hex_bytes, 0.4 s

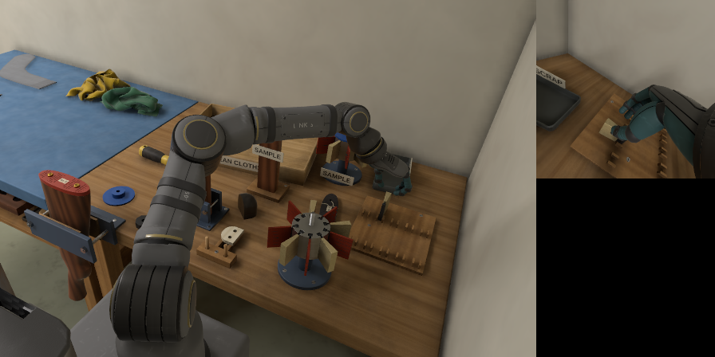R 310 547 759, 13 95 29, 90 0 -43, 25, tips 13 21 104, 17 58 105, 3 58 105. Base. Camera 636, 3 58 81, 100 -6 0

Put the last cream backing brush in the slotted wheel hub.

7EC7F18537FB81C815B10800800800800800800800800800800800800
